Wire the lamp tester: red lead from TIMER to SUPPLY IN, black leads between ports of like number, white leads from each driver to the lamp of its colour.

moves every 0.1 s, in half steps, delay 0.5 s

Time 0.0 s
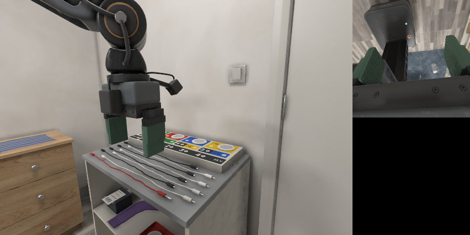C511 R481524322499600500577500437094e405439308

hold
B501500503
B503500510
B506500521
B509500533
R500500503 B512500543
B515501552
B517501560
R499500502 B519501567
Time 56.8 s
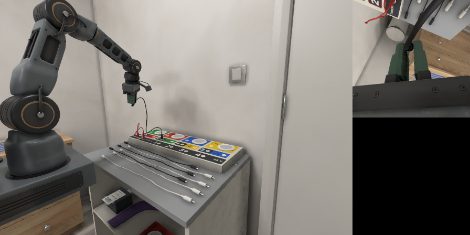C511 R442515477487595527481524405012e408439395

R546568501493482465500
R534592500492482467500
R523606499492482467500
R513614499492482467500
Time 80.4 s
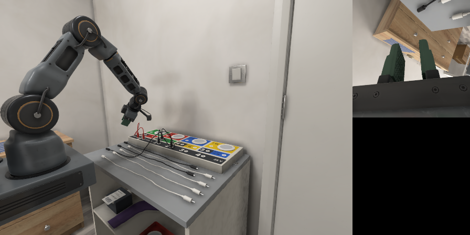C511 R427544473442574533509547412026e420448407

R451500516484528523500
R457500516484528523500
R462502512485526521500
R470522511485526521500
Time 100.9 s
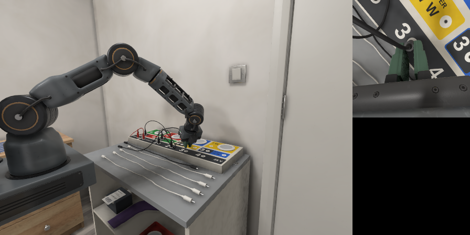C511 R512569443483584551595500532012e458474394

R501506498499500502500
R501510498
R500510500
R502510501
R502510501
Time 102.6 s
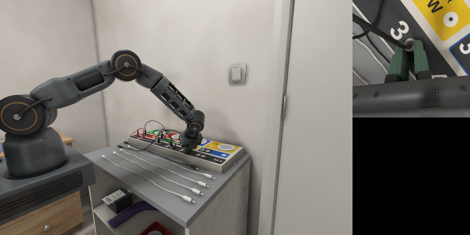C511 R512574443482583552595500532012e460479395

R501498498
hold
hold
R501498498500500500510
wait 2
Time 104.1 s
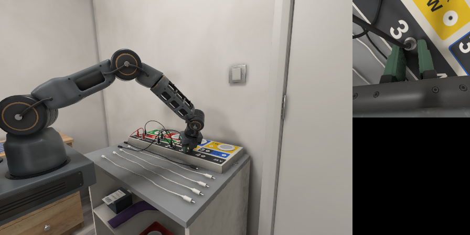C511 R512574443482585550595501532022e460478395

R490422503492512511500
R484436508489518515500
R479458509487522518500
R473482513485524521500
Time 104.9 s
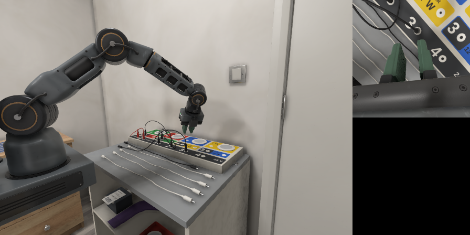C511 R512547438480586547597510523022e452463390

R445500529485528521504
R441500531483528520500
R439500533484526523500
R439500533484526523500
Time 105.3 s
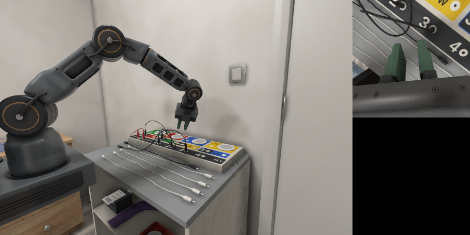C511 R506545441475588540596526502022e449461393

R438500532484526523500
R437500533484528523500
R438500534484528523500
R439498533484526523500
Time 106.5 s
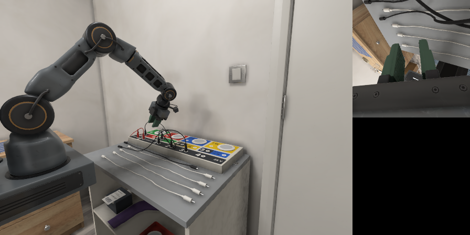C511 R468544461454584528558553437026e436455404

R438498534484526523500
R441498534484526523500
R440498535484528523500
R438498534485528521500
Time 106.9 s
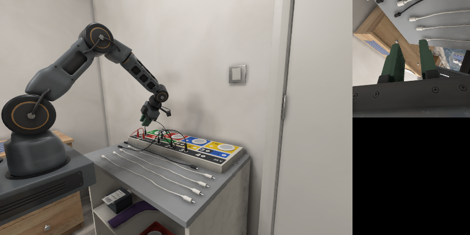C511 R455544468446580528535551422026e432454407

R438498534485526521500
R441498534484526523500
R444498533482528522500
R446498530482528522500
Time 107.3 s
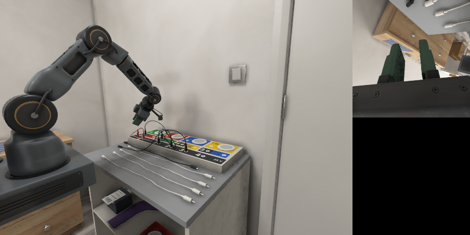C511 R442544475439574529511544411026e428454410

R451498526484526523500
R458502524484526523500
R465516521485526521500
R470538518486524519500
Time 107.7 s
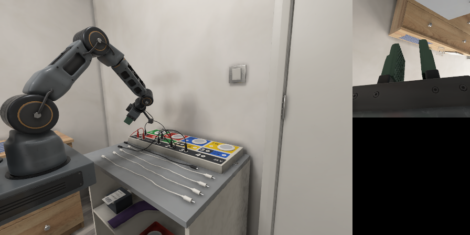C511 R429543482434568533487533406026e424454414

R477566515488520516500
R483592513491516513500
R487604508494510508500
R493606503496506505500
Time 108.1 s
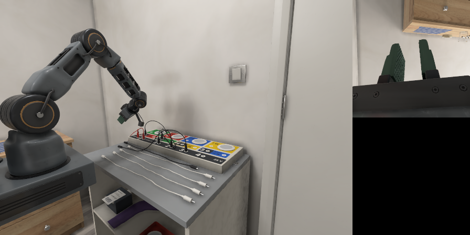C511 R419543488431562538464516408026e421455416

R497588500
R500562500
R500534500
hold
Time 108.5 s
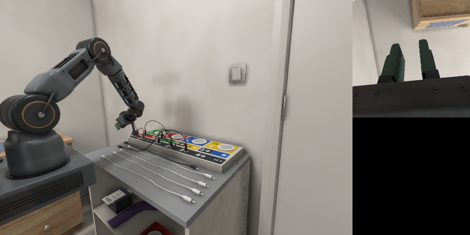C511 R413556492430557543450503414026e422462423

R501502498
hold
hold
R498506499498500499496
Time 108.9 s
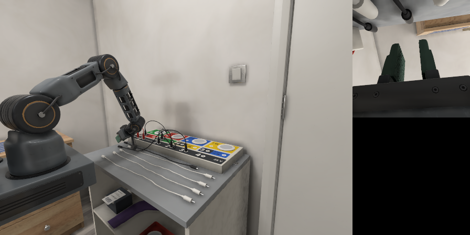C511 R412575492430556544447500415026e426474431

R497514498
R497522498
R498526499
R498526499
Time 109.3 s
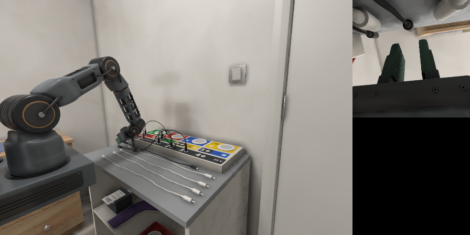C511 R412576492430556544447501415026e426476432

R500518500500502500500
R500510500
hold
hold
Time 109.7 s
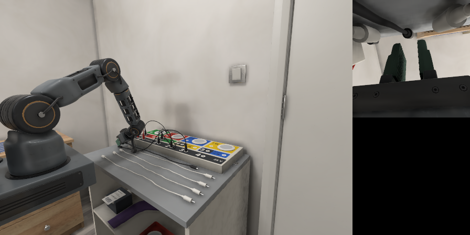C511 R412580492430557543447500415022e426477432

R500500500500500500478
hold
hold
hold
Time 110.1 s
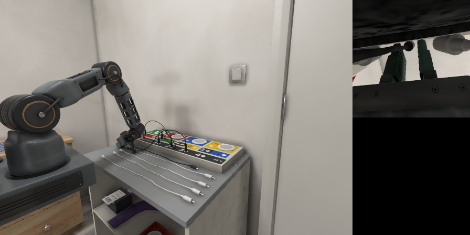C511 R411583492430557544447500415022e427480434

hold
hold
hold
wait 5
R500484500
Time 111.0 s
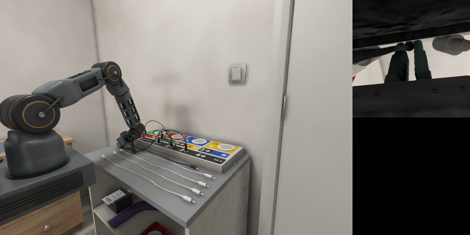C511 R411583492430557544447500415012e427480434

R500466500
R501442498
R504430498500498500500
R510438497501496496500
R516456492500494493500
R527466487502492487500
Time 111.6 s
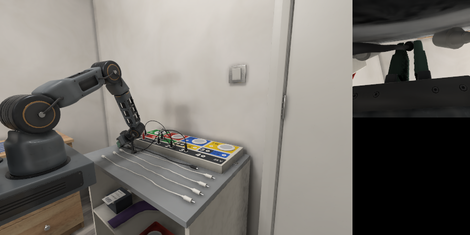C511 R412581492431557544446500416012e427479433

R536468484503488482500
R548464481504484478500
R558458478505484476500
R568450470506482475500
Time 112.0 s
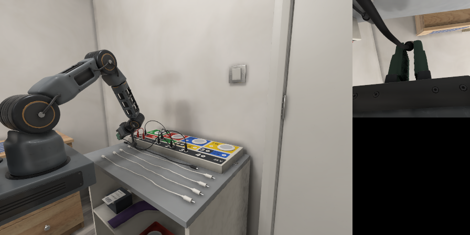C511 R413568491431558543448502415012e425470429

R576444466504482474500
R582440465504482474500
R587436464504482474500
R589434463505482472500
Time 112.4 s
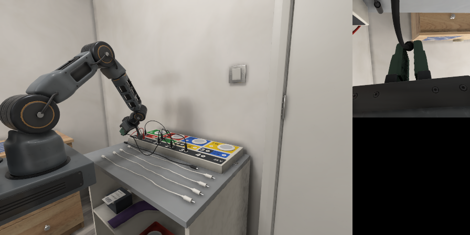C511 R421561488436566538457510410012e425463423

R590432464505482472500
R589432463504482474500
R590432464504482474500
R590432464504482474500
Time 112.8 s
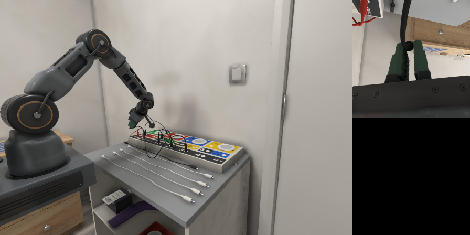C511 R438549481445576534472521406012e426456414

R590432464504482474500
R590432464504482474500
R590434464504484474500
R590438464504484474500
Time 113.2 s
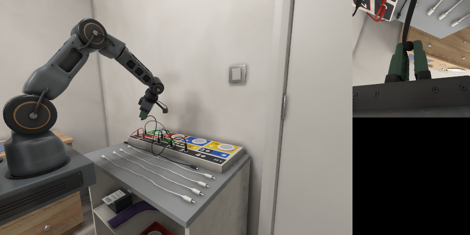C511 R457535473456585530489528405012e427451406

R589442463505482472500
R590448464505482472500
R590452464504482474500
R590462464504484474500
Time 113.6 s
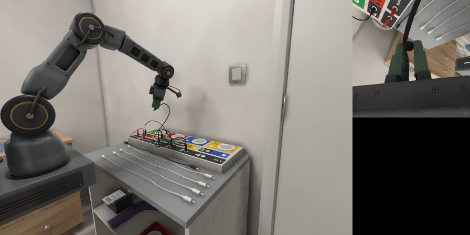C511 R476520465469591529507532406012e429449400

R590468464504484474500
R589476466505482472500
R588488467505482472500
R584506469504482474500
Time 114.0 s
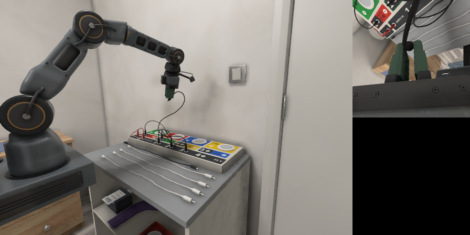C511 R495508457484594529525533409012e432449397

R577522469504484474500
R568538475505484472500
R557550479505484472500
R546566484504482474500
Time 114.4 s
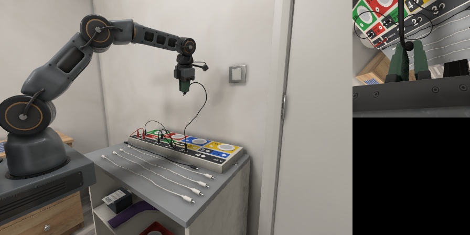C511 R514502450498595532543529415012e439453395

R535578489504482474500
R526586492505484472500
R518590496507484473500
R508592499506484475500
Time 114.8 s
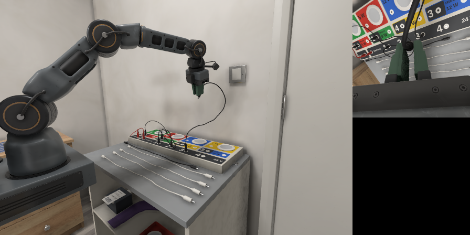C511 R529508444512593536559522422012e445457393

R503592500504486478500
R502590501501488481500
R502592501502490487500
R500590500501494491500
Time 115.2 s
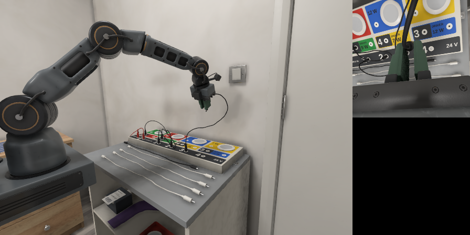C511 R537524442525587542572513431012e447459391

R498586499502498494500
R500574500
R500566500
R500552500
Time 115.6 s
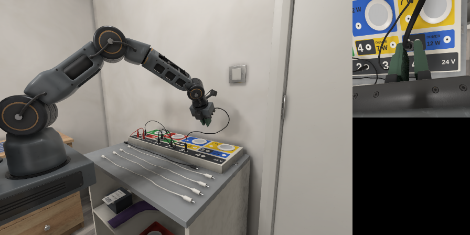C511 R538544442533582547579503439012e450462392

R500540500
R500526500
R500514500
R500506500
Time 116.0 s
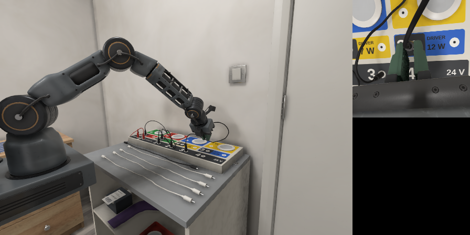C511 R538561442535580549580501441012e455470394

hold
hold
hold
hold
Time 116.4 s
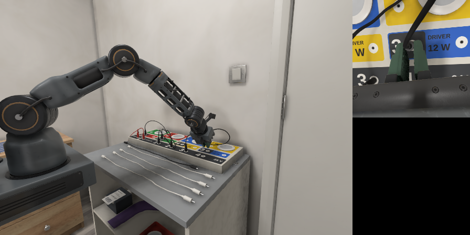C511 R538569442535580549581501441012e458475395

R497502500497500500500
R497506500
R497510500497500500500
R500512500
R500510500
R500512500
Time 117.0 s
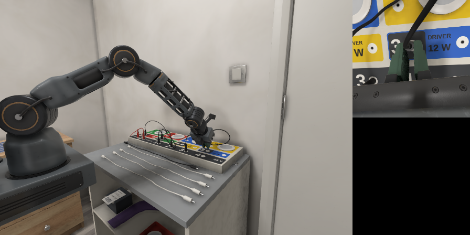C511 R538569442535580549581501441012e459475395

R500516500
R498520499
R500526500
R500532500
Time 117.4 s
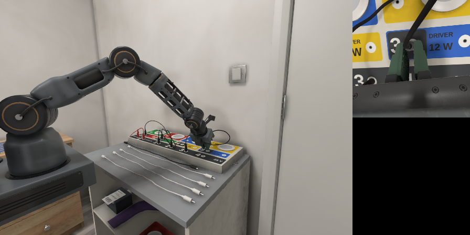C511 R537571442535581547581500441012e459476395

R498534499
R498534499
hold
hold
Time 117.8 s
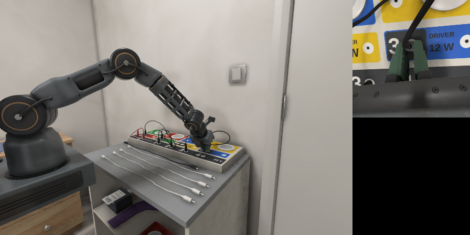C511 R537573442535580548581500441012e459477395

R497512498
R497500498
R497496498
hold
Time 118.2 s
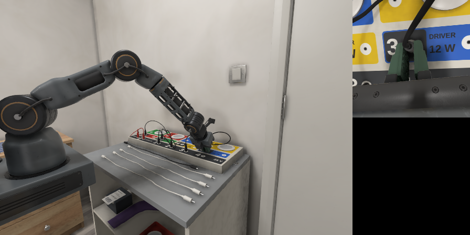C511 R537574442536579549581500441012e460479395

hold
R498496499500500500510
hold
hold
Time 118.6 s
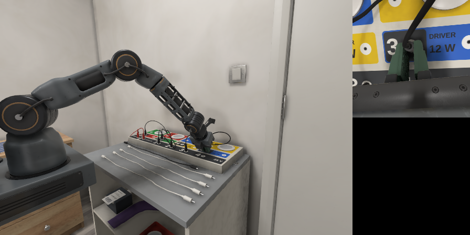C511 R537574442535580548581500441012e460478395

hold
R498498499
R493482493
R487460483
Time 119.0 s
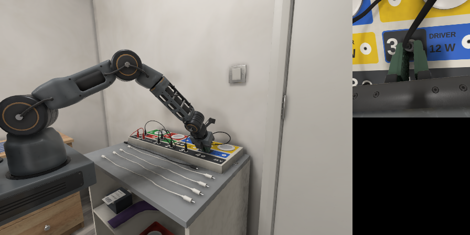C511 R537574442535581547581500441012e460478396

R485434477497498500500
R483416476496496499500
R487410483491490499500
R491416491484484498500
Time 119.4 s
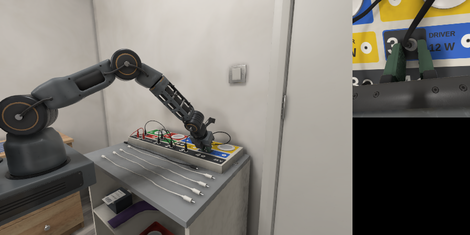C511 R537574442535581547580500441022e460478395

R495430494476480495500
R493446493473476493500
R493468490472474495500
R492490487472476495504
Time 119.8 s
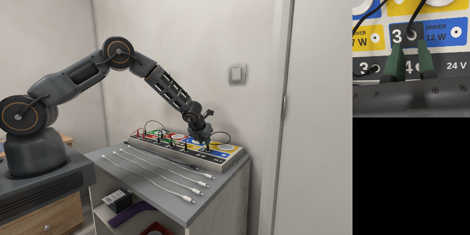C511 R534561437535581547581499442022e454467392

R489502485472476495500
R487502483472474495500
R486500482470474493500
R487502481470474493500
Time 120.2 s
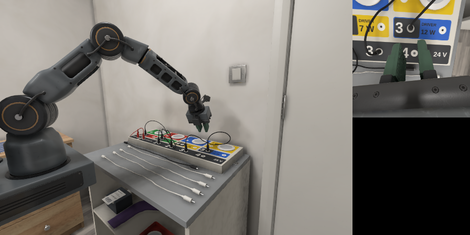C511 R532546436531587539588488455022e448460391

R487500481473476493500
R487502481472476495500
R488500482472474495500
R488500482472474495500
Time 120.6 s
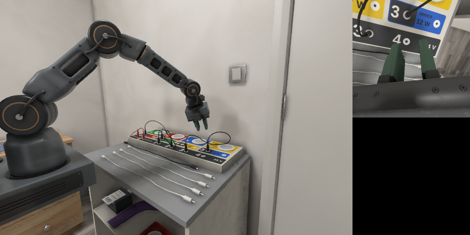C511 R530545432529592526594477475026e447458392

R488500482472476495500
R487500481470476493500
R486500482470474493500
R488500482473474493500
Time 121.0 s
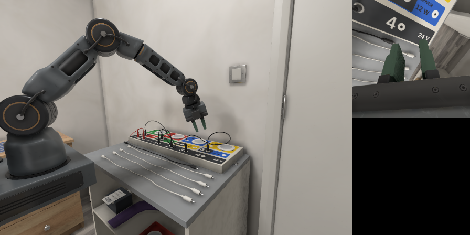C511 R528545428530595512595470498026e444457393

R488500482473476493500
R488498482472476495500
R487498483472474495500
R490500483472474495500
